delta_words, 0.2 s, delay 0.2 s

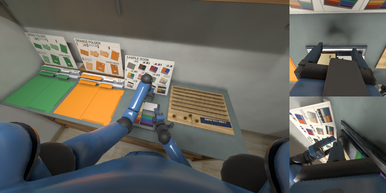R 86 668 350, -13 30 95, -7 95 -31, 1. L 17 669 474, 1 100 8, 91 2 -41, 94. Base. Camera 731, 0 81 58, 100 0 0

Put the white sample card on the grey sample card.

R down 13 away 1 ccw 1 close 1 L right 0 B500500500
